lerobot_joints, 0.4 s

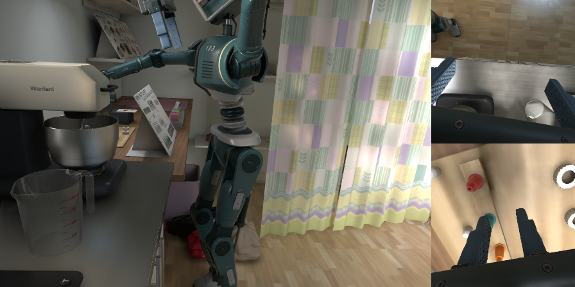R joints 86 60 -108 61 -81 70 107, 506 -505 943, 0 1 -100, -96 30 0, 32. L joints -13 141 6 76 -48 107 -31, 364 484 1326, -29 13 -95, 42 91 0, 110. Torso joints 494. Base. Camera 531 1241 1321, -34 -89 -30, -94 34 5
{"right_j1.pos": 85.9, "right_j2.pos": 59.6, "right_j3.pos": -108.2, "right_j4.pos": 60.9, "right_j5.pos": -80.5, "right_j6.pos": 69.9, "right_j7.pos": 107.1, "right_grip.pos": 29, "left_j1.pos": -13.3, "left_j2.pos": 141.3, "left_j3.pos": 5.9, "left_j4.pos": 75.9, "left_j5.pos": -48.3, "left_j6.pos": 107.3, "left_j7.pos": -30.6, "left_grip.pos": 100, "t1.pos": 493.7, "forward.pos": 0.0, "left.pos": 0.0, "turn_left.pos": 0.0}

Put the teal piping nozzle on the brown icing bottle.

{"right_j1.pos": 83.3, "right_j2.pos": 50.7, "right_j3.pos": -106.7, "right_j4.pos": 49.6, "right_j5.pos": -78.5, "right_j6.pos": 70.3, "right_j7.pos": 104.7, "right_grip.pos": 29, "left_j1.pos": -13.3, "left_j2.pos": 141.3, "left_j3.pos": 5.9, "left_j4.pos": 76.0, "left_j5.pos": -48.2, "left_j6.pos": 107.4, "left_j7.pos": -30.6, "left_grip.pos": 100, "t1.pos": 493.7, "forward.pos": 0.0, "left.pos": 0.0, "turn_left.pos": 0.0}
